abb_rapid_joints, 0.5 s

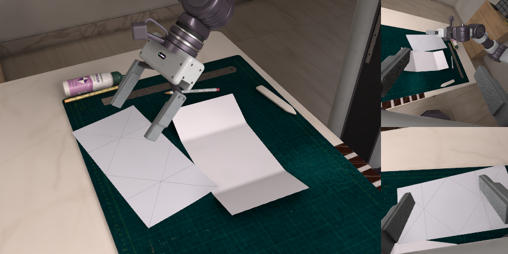R joints 20 47 -18 100 -44 -69 -80, 581 -445 107, 59 -39 -71, -55 -83 0, 104. L joints 62 41 -39 116 -62 11 -83, 491 10 388, 12 -91 -40, -92 -25 30, 104. Torso joints 742. Camera 1102 -154 583, -71 -26 -65, -33 94 -1
T_ROB_R: MoveAbsJ [19.7,46.6,-17.7,100.0,-44.4,-69.5,-79.8], vmax, fine, tool0;
T_ROB_R: g_MoveTo 104.0;
T_ROB_L: MoveAbsJ [61.9,41.2,-38.9,116.3,-62.1,11.2,-82.5], vmax, fine, tool0;
T_ROB_L: g_MoveTo 104.0;
Set_torso [742.0];

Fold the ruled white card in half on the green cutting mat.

T_ROB_R: MoveAbsJ [20.7,49.5,-29.5,95.6,-28.5,-64.6,-84.6], vmax, fine, tool0;
T_ROB_L: MoveAbsJ [61.9,41.2,-38.9,116.2,-62.1,11.2,-82.6], vmax, fine, tool0;
